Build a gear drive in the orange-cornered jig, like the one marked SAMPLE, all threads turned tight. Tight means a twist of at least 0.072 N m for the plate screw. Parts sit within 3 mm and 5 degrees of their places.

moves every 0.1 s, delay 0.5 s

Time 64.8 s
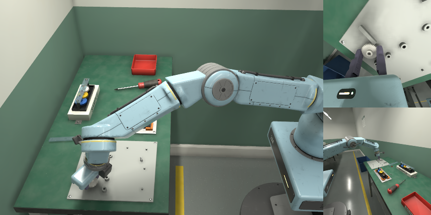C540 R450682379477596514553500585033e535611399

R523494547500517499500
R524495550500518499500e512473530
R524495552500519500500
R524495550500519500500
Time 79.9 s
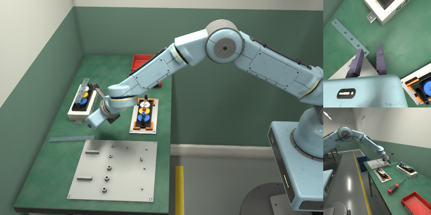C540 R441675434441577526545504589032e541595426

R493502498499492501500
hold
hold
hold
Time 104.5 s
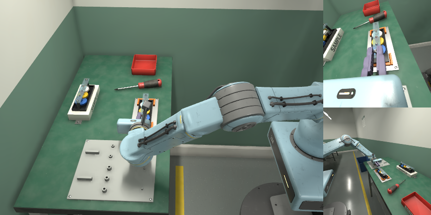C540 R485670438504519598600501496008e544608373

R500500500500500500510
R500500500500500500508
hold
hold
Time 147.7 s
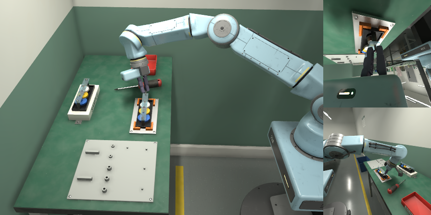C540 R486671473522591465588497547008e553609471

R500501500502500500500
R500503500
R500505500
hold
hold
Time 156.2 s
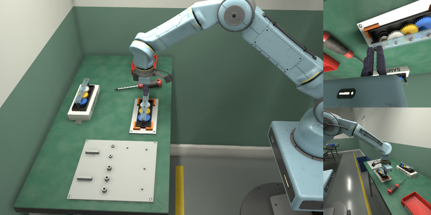C540 R486673470499600501478501403008e554583449

R500501502500555500500
R500501502500555500500
R501501502500555500500
R501501502500555500500
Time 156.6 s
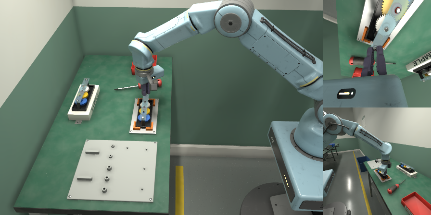C540 R485673471500600501413500450008e551583442

R501501501500554501500
R502501501500555501500
R502501501500555500500
R502501500500555500500
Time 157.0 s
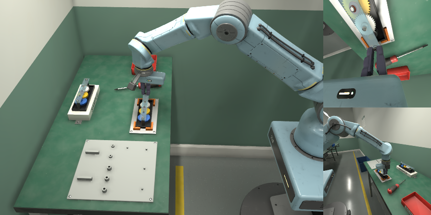C540 R485673471500600501405500531008e548585435

R502501500500554500500e495507485
R502501499500555500500
R502501499500555500500
R501501499500542500500
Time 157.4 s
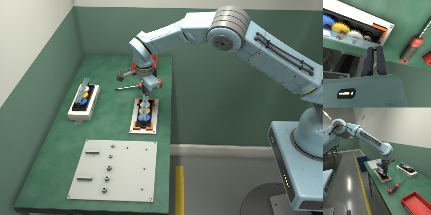C540 R486673472500600501469499595008e545588426

R501501500500520500500
R500501500501505500510
R500501500501500500506
hold
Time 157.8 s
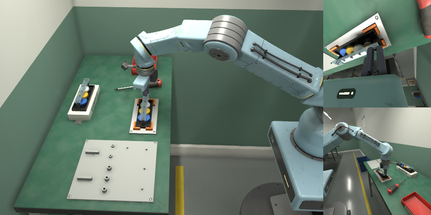C540 R487673472500600501540500592008e543591421

hold
hold
hold
R501500501499500500500
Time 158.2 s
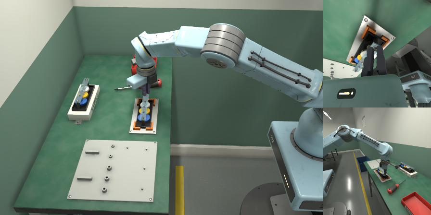C540 R487673472500600501572499570009e541593417

R502500502499496500500
R500500502500475500500
R498500501500453500500
R497500502500444500500
R497500501500443500500
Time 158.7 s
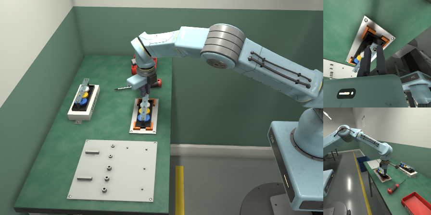C540 R487673472500600501572499570014e541593417

R497499500500442500500
R497499499500443500500
R497500499500442500500
R497501498500441499500
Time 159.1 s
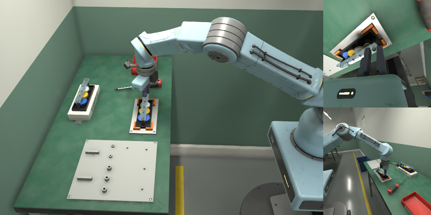C540 R487673473500600501522499598014e543590423

R498500498500443499500
R498499497500443500500
R499499497500441500500
R500500497500442500500
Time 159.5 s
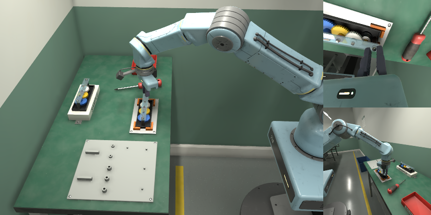C540 R485673472499600501447499585014e545587429

R501500497499443500500
R502500497500442500500
R502500497500442500500
R503500497500442500500e508498519
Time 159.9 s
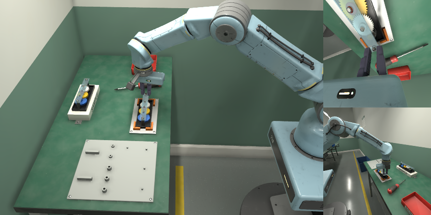C540 R484673471500600501400500501014e549585438

R503501499500443500500
R503500500500442500500
R503500500500444500500
R503500500500445500500
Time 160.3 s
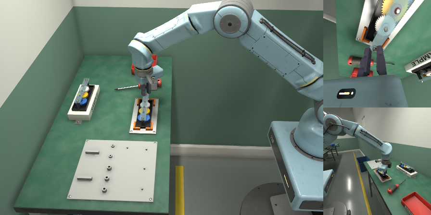C540 R485673470499600501428500431014e551584443

R503500501500445500500
R503500502500446500500
R503500503500445500500
R502500503500447500500
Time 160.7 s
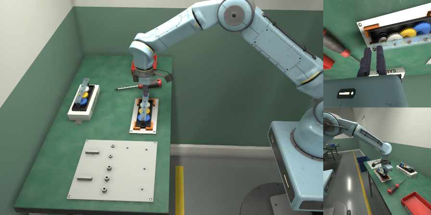C540 R486673470500600501506501400014e555583451

R500500503500447500500
R500500503499447500500
R500500503499448500500
R499500503500450501500
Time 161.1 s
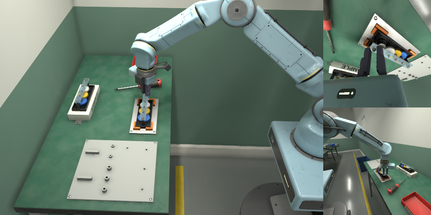C540 R487673470500600501578501438014e558584457

R499500502500449500500e505509516
R499501502500446500500e507519527
R498501502500449500500e508526532
R498499501500468500500e505520522
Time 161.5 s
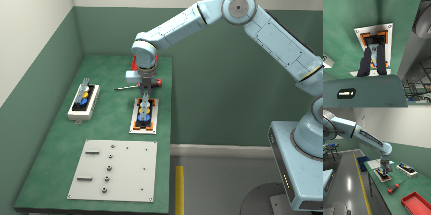C540 R488673472500600501597500524014e560586464

R498499499500489500486
hold
hold
hold
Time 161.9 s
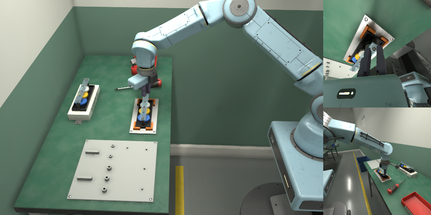C540 R487673472499600501560500580014e562590471

hold
hold
R501501499500521500500e497490489
R501501499500542500500e494481478
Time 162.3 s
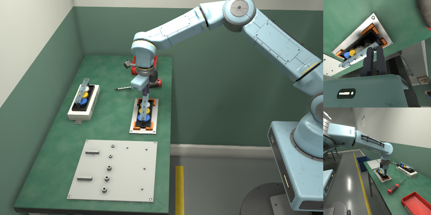C540 R486673472499600501544499590008e563595476

R501501499500550500500e493483478
R501501499500552500500
R501501498500551500500
R500501498500552500500
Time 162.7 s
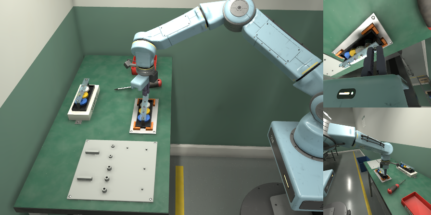C540 R486673472499600501548500588008e563595476

R500501498500552499500
R500501498500551499500
R499501498500552500500
R499501498500553500500
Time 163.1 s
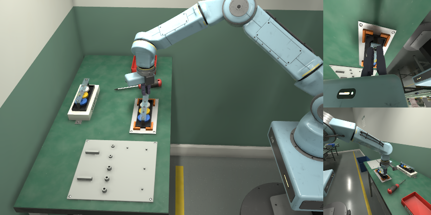C540 R487673472499600501595501531008e561589468

R499501498500554499500
R499501499500555499500e495498488
R498501499500554500500
R498501500500555500500
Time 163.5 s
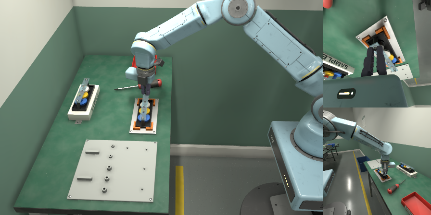C540 R487673471499600500589501454008e560586463

R498502500500556499500
R498502500500557499500
R498501501500558499500
R498502501500558500500
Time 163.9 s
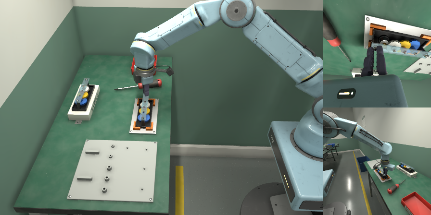C540 R486673470499600500517501402008e557584456

R498502501500558500500e494501487
R499502501500556500500
R500502502500557500500
R500502502500557500500
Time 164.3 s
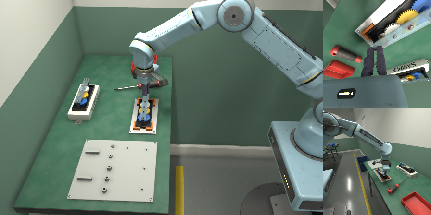C540 R485673470499600501437500422008e554583449

R500502502500557500500
R501502502499556500500
R501502501499557500500
R501502501500557500500
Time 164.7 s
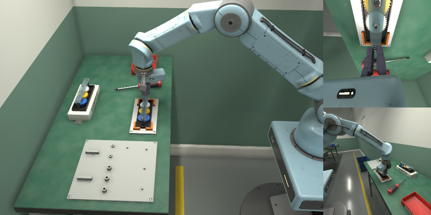C540 R485673471499600501400499499008e551583442

R502502501500556500500
R502502501500557500500e494505485
R502502500500557499500
R502502500500558500500
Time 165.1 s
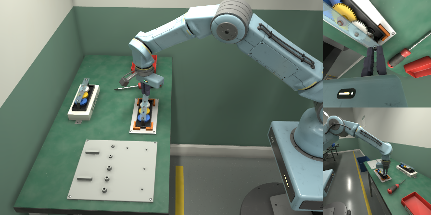C540 R485673472499600500427499568008e549584437

R502502499500555500500
R501502499500535500500
R500502500500513500510
R500502500500502500506
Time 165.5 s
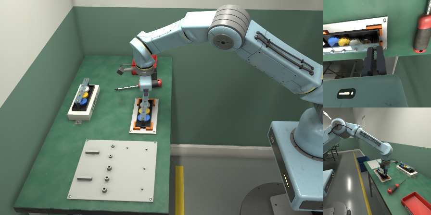C540 R486673472500600500515500599008e545587428

hold
hold
hold
hold
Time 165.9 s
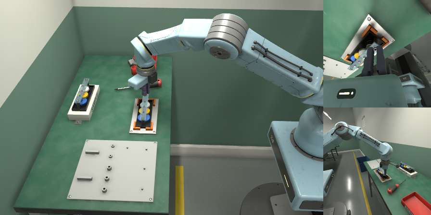C540 R487673472499600500563500578008e543589423

R501502500
R502501501500496499500
R501501502500475499500
R498502502500453500500
R497500501500444500500
R497499500500444500500
R497500499500443500500
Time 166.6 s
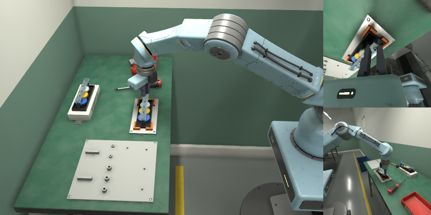C540 R487673472499600500563500577014e543589423

R497500499500443500500e507495521
R497500498500444500500
R498500499500442500500
R498500497500443499500
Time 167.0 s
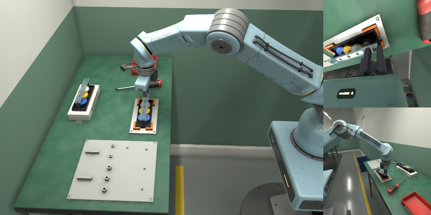C540 R486673473500600501511499599014e545587428

R499499497500443499500
R500500497500442500500
R500500497499443500500
R501500497500443500500
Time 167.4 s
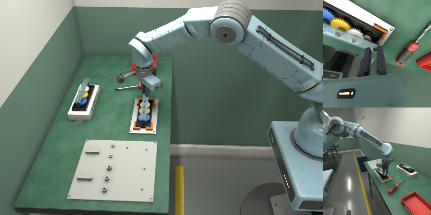C540 R485673472499600501431499572014e548585436

R502500497500443500500
R502500497500443500500
R502501498500444500500
R503500499500443500500
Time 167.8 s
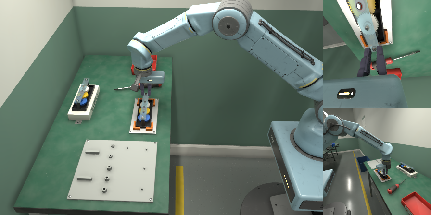C540 R484673471500600501400500494014e551584443

R504500500500442500500
R503500500500444500500e508502518
R503500500500445500500
R503500502500446500500
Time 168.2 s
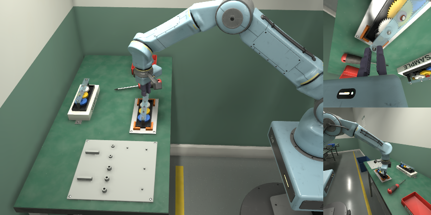C540 R485673470500600501449500414014e554584450

R502500502500445500500
R502500502500446500500
R502500502500447500500
R501500503499448500500
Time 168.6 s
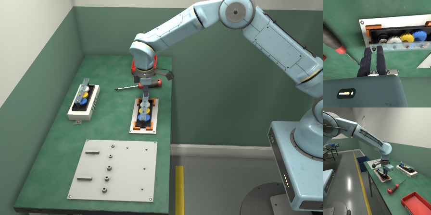C540 R486673470500600501532501405014e558584458

R500500504499448500500
R499500503500449500500
R499500502500449500500e504510515
R499501502500449500500e507518525
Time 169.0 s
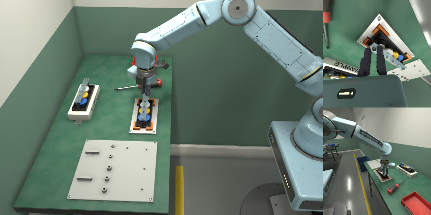C540 R487673470500600501591501459014e560586463

R499500503499450500500e509525531
R498500502499452500500e507530530
R498500501500469500500e504520518
R498500499500488500486
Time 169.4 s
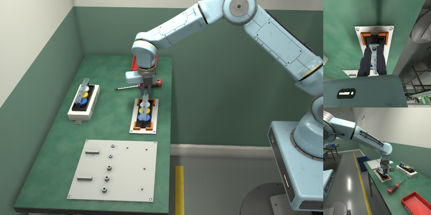C540 R487673472500600501597500526014e561588467

hold
R500501499500500500500
hold
hold
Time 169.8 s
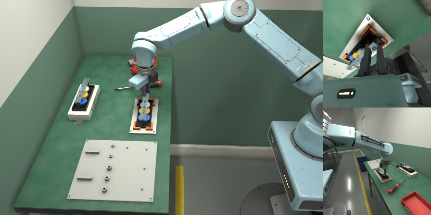C540 R487673472500600500552500585014e564598479

hold
R501501500500522500500e498488489
R501501499500544500500e494476476
R501501498500553500500e491472468
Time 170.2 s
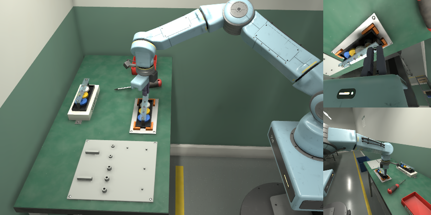C540 R486673472500600501542500591008e564599480

R501501498501554500500e490474465
R501501499501553499500e491482472
R500501499500553500500
R500501499500553500500
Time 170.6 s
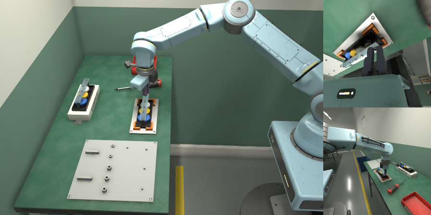C540 R486673472500600500553500585007e564597478

R500501498501554500500
R499501498501554499500
R499501498500555499500
R498501499500554500500
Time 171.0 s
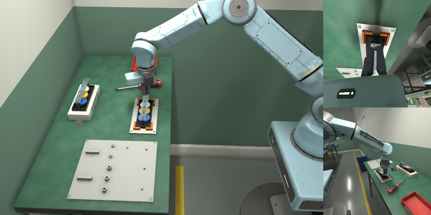C540 R487673471500600501598500520007e560587465

R498501499500554500500
R498501499500554500500
R498501499500555500500
R498501500500554499500
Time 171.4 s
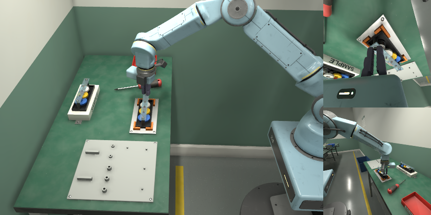C540 R487673471499600501581501442007e558584459

R498501500500554499500
R498501500500554500500
R498501501500554500500
R498501501500554500500e494503489
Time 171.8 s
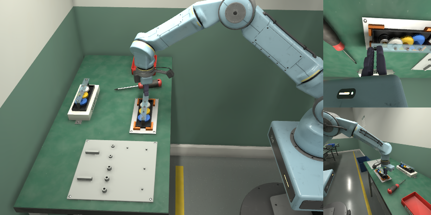C540 R486673470499600501512501401007e556583452

R499501502500554500500
R500501502500553500500
R500501502500555500500
R500501502499555500500
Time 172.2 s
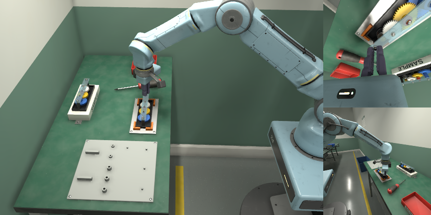C540 R485673470499600501435500424007e553583445

R501501502500554500500
R501501502500554500500
R501501501500553500500
R501501501500554500500
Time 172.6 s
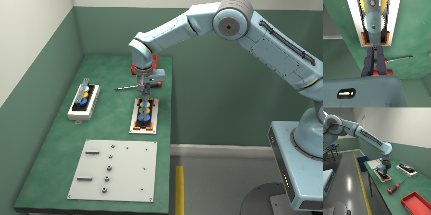C540 R485673471500600501400500495007e550584440

R502501501500554500500
R502501500500553500500
R502501500500553500500
R501501500501535500500
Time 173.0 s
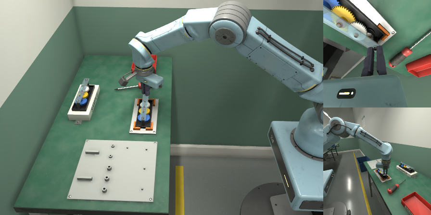C540 R485673472500600501437499578007e546586431

R500501500501514500510
R500501500500503500506
hold
hold
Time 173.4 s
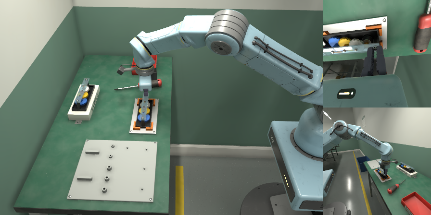C540 R486673472500600500513500599007e543590424

hold
hold
R501501501
R501501501500496500500
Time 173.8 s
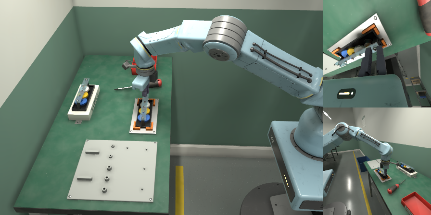C540 R486673472500600501536500593014e543590422

R500501502500477500500
R498500501500456500500
R497499501500448500500
R497500499500447500500
R497500499500446500500
R498500498500445500500
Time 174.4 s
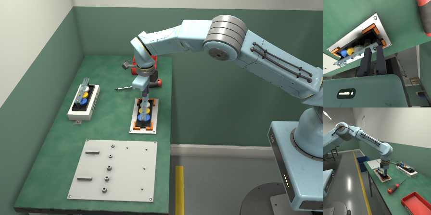C540 R487673472500600501528499596013e543590424

R498500498500446500500
R498499498500446500500e507496519
R499500498500446499500
R500500497500446500500
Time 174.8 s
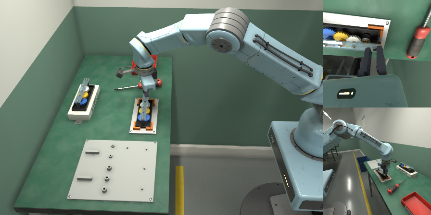C540 R485673472500600501452499588013e546587431

R500500496500446500500
R501499497500447500500
R501500497500446500500
R502500498500446500500
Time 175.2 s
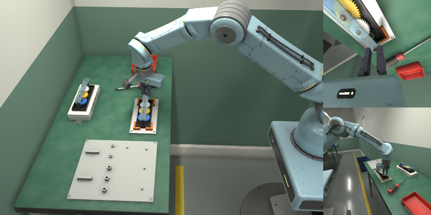C540 R485673472500600501403499524013e549585438

R503500498500446500500
R503500499500445500500
R503500499500446500500
R503501500500447500500
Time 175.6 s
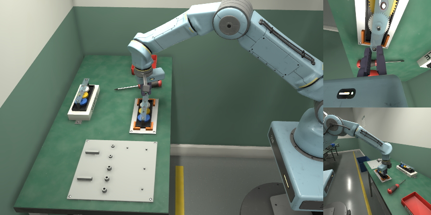C540 R485673470499600501416500446013e552584444

R503500501500445500500
R503500501500445500500
R503500501500446500500
R502500502500445500500
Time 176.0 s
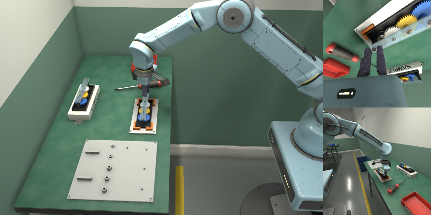C540 R486673470499600501474501404013e554583449

R501500503500445500500
R501500503500447500500
R501500503500448500500
R500500503499448500500e505507516
